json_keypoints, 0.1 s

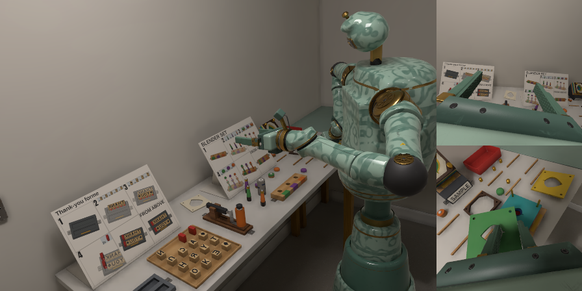R 108 -532 87, 18 -69 -70, -97 -25 0, 35. L 466 193 434, 79 -60 -7, -61 -79 -11, 110. Base. Camera 393 1269 837, 16 -92 -37, -98 -12 -12
{"right": {"points": [86.4, -448.6, 171.0, 134.8, -525.0, 87.4, 81.2, -539.0, 87.5]}, "left": {"points": [370.3, 265.4, 442.6, 426.2, 141.9, 426.9, 505.1, 244.1, 441.5]}, "base": [0.0, 0.0, 0.000]}

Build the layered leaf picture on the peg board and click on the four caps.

{"right": {"points": [95.2, -450.6, 169.4, 129.0, -534.2, 85.9, 76.5, -539.1, 86.2]}, "left": {"points": [370.3, 265.3, 442.6, 426.1, 141.8, 426.9, 505.1, 244.0, 441.6]}, "base": [0.1, 0.0, 0.000]}
